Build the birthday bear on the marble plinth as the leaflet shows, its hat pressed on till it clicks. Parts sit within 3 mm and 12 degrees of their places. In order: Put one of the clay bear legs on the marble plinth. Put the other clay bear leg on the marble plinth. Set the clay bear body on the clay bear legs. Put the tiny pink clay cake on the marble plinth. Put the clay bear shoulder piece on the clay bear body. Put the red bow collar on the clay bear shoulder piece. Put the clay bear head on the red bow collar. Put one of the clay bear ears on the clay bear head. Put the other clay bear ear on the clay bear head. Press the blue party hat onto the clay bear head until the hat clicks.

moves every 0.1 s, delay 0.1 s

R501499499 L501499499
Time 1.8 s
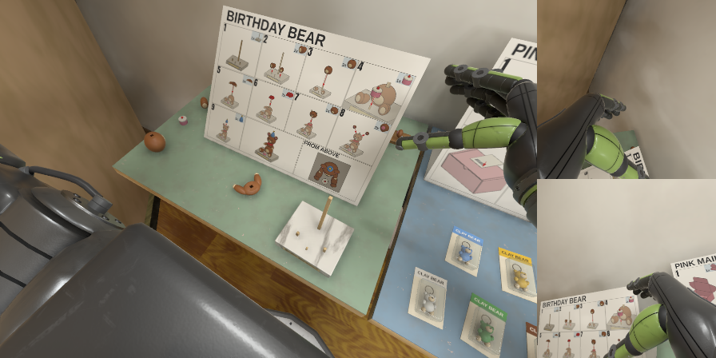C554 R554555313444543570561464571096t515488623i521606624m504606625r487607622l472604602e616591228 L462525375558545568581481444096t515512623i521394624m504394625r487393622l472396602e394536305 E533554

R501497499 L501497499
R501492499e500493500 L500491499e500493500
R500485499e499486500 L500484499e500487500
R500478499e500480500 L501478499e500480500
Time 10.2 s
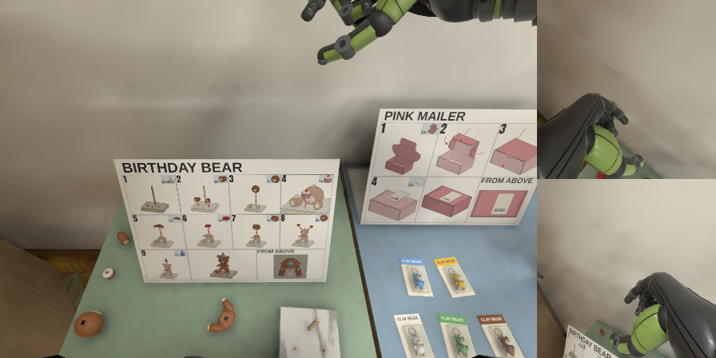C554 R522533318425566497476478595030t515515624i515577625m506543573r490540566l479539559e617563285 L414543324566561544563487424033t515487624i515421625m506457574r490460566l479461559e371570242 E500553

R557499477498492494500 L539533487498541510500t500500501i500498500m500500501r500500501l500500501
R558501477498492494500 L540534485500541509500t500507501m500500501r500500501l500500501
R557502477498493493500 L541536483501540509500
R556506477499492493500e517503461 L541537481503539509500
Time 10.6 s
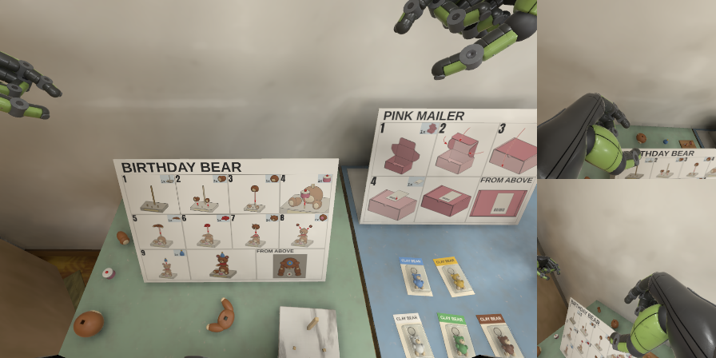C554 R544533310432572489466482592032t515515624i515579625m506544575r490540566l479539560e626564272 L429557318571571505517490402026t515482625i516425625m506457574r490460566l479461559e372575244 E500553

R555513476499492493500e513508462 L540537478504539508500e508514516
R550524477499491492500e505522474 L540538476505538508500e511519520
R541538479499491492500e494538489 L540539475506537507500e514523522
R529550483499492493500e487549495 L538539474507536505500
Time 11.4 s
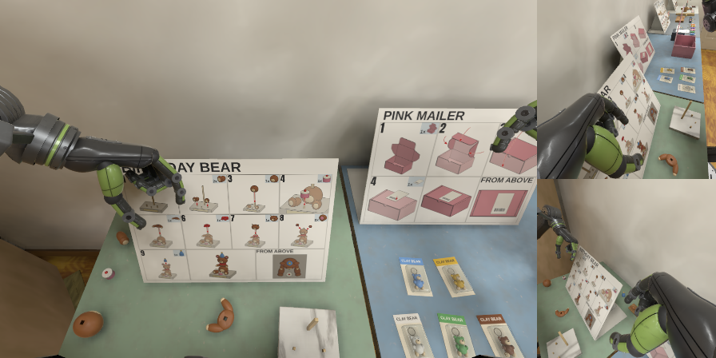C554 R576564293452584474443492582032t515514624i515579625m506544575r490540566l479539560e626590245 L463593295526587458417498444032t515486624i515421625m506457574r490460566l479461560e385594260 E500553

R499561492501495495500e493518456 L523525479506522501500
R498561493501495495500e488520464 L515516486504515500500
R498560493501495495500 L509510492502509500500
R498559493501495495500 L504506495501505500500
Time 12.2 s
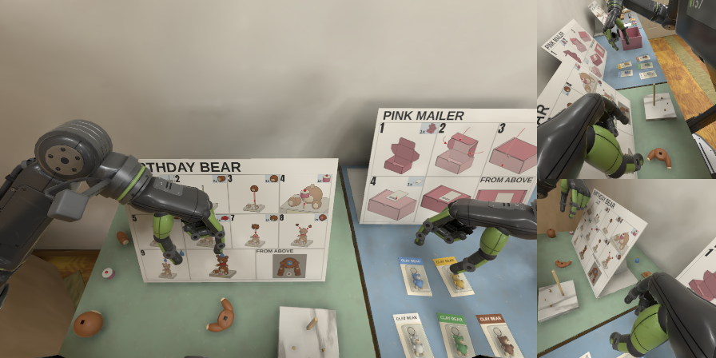C553 R576614288468590469430499571032t515514624i515579625m506544575r490540566l479539560e613607221 L473604287511590459404500474032t515486624i515421625m506457574r490460566l479461560e392601264 E500553

R499516498
R500509498501499499500
hold
R499500499500500500500
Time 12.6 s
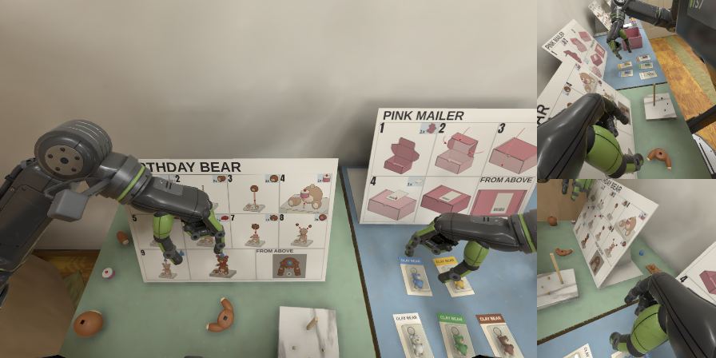C553 R576621287470591470429500570032t515514624i515579625m506544575r490540566l479539560e611608219 L473604287511590459404500474032t515486624i515421625m506457574r490460566l479461560e392601264 E500553

hold
hold
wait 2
R499497500 L499499499
hold
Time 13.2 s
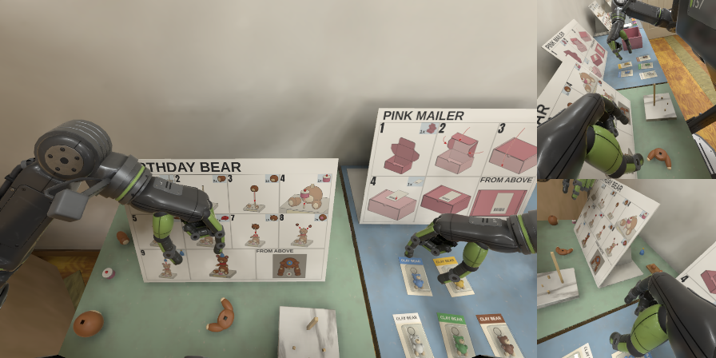C553 R576621287470591470429500570032t515514624i515579625m506544575r490540566l479539560e611608219 L473604287511590459404500473032t515486624i515421625m506457574r490460566l479461560e392601264 E500553

hold
hold
L487492505502501500500t500503500i500497500
L473485511506503501500
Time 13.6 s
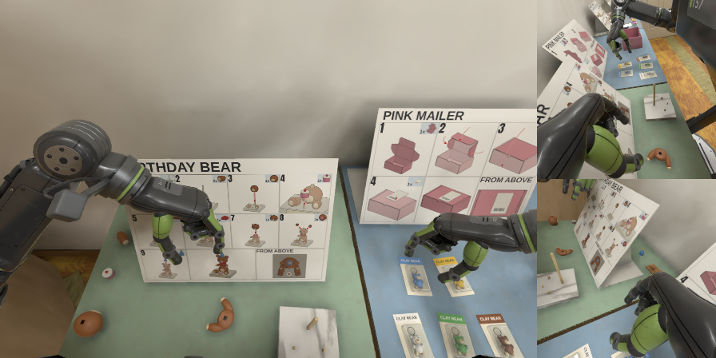C553 R575621288470591470429500570032t515514624i515579625m506544575r490540566l479539560e611608219 L472604287511591459403500474032t515486624i515421625m506457574r490460566l479461560e392601264 E500553

R499499499 L460484517514507502500
L451487520522512503500
L447492520528515503500e478483475
L446496519532516502500e481489465
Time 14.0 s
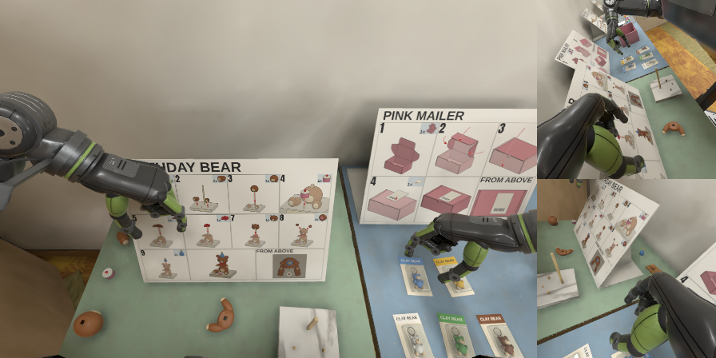C553 R576621287470591470429500570032t515514624i515579625m506544575r490540566l479539560e612608219 L451598297504599487401502489036t515489624i515418625m506457574r490460566l479461560e382591257 E500553

L445499520534517500500e486497457
L444501521534517498500e496509457
L445508521532516497500e508523464
L447517521529514496500
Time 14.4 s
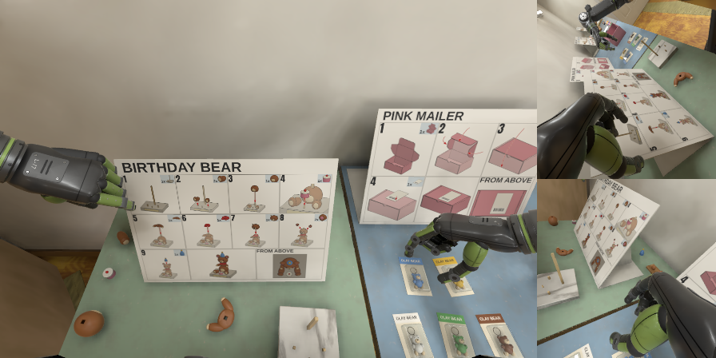C553 R576621288470591470429500570032t515514624i515579625m506544575r490540566l479539560e612608219 L427599308509593535401504515036t515489624i515418625m506457574r490460566l479461560e381595240 E500553

L452528519522511496500
L461536516514507497500
L474535511507504499500
L486528507
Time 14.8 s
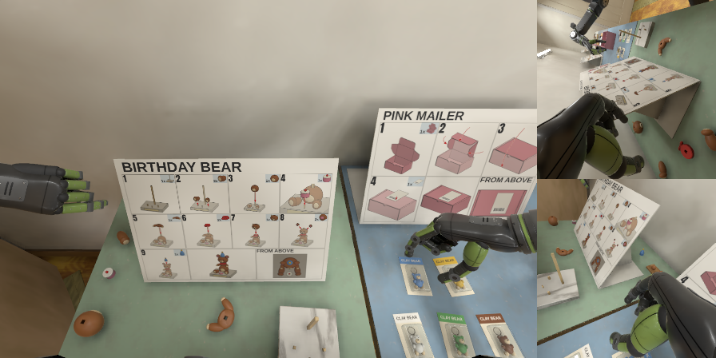C553 R576621288470591470429500570032t515514624i515579625m506544575r490540566l479539560e612608219 L411612315519582554404504528036t515489624i515418625m506457574r490460566l479461560e387604234 E500553

L493519504500500500500
L496511502
L499505500
L500501500
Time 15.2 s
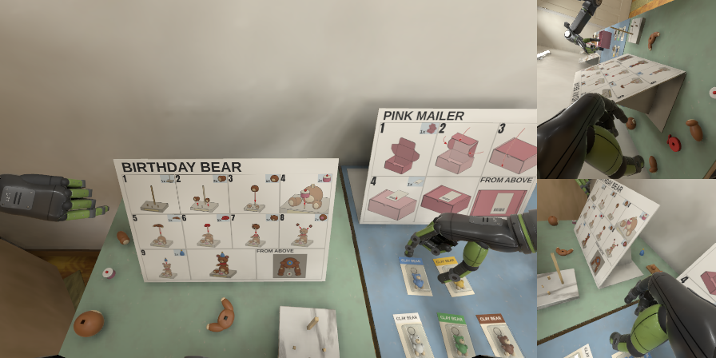C553 R576621288470591470429500570032t515514624i515579625m506544575r490540566l479539560e612608219 L408618316519582554404504528036t515489624i515418625m506457574r490460566l479461560e388605233 E500553

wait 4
L501499500
hold
L501499500
hold
hold
B499501499
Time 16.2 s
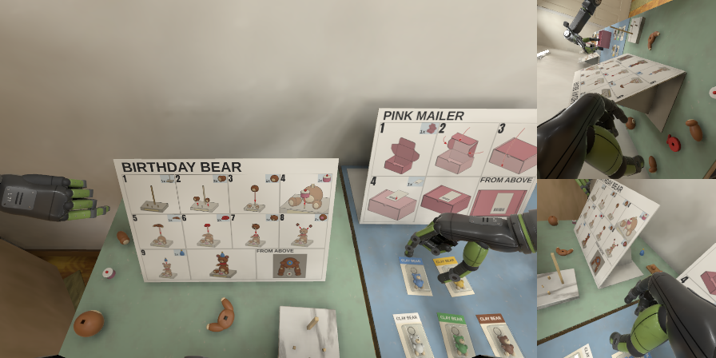C553 R576621288470591470429500570032t515514624i515579625m506544575r490540566l479539560e612608219 L409618316519582554404504528036t515489624i515418625m506457574r490460566l479461560e388606233 E500553

B494506490
B485515474
B475526457
B467535445
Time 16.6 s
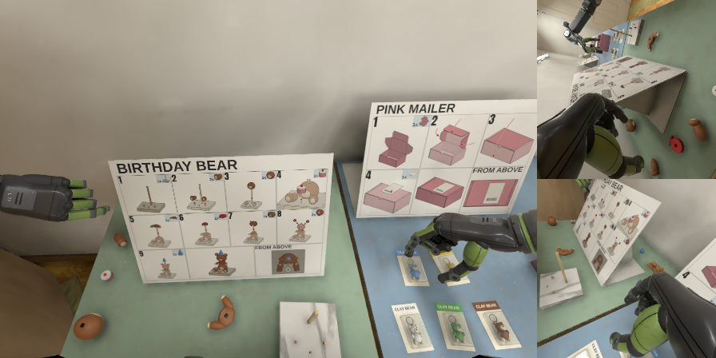C554 R575621287470590469429500570032t515515624i515579625m506544575r490540566l479539560e611608220 L408618315518582554404504528036t515489624i515418625m506457574r490460566l479461560e387605231 E500553

B463540437
B464540437
B467536442
B474528454
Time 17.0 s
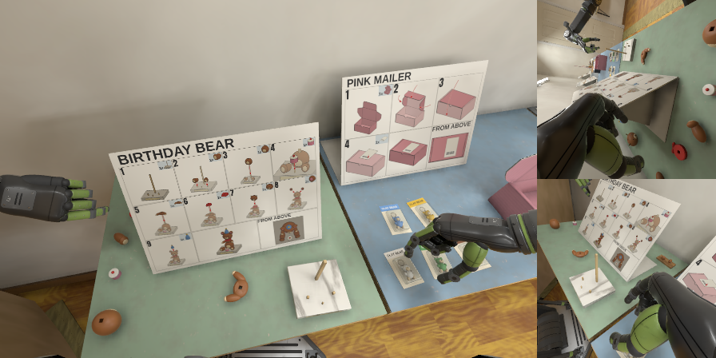C553 R576620288470591470429500570032t515514624i515579625m506544575r490540566l479539560e613608221 L409618317519582554404504528036t515489624i515418625m506457574r490460566l479461560e389606235 E500553

B483518470
B493507488
hold
hold
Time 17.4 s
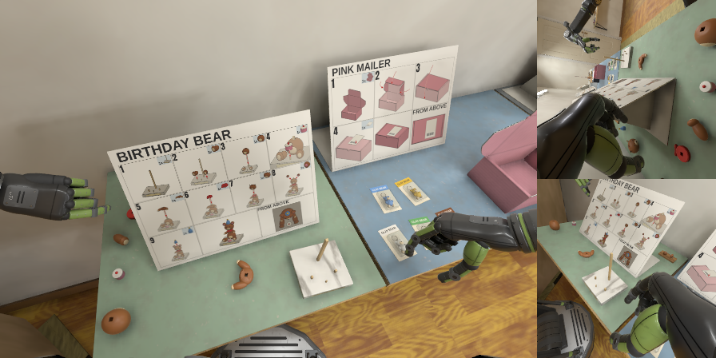C553 R576621288470591470429500570032t515514624i515579625m506544575r490540566l479539560e613608220 L410618317519582554404504528036t515489624i515418625m506457574r490460566l479461560e389606235 E500553

hold
hold
hold
hold
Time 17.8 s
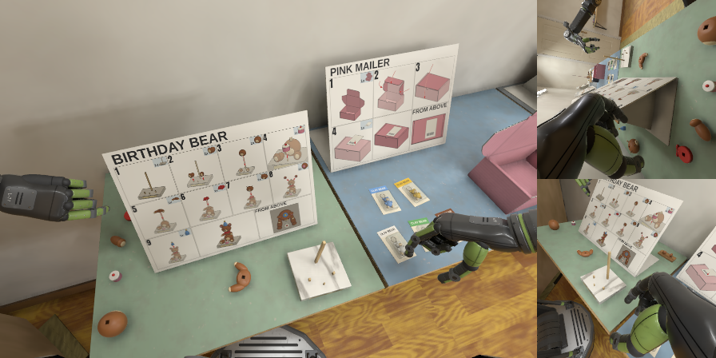C553 R576621288470591470429500570032t515514624i515579625m506544575r490540566l479539560e612608219 L409618316519582554404504528036t515489624i515418625m506457574r490460566l479461560e388606233 E500553

hold
hold
L495509508499502501500
L489520514497505502500
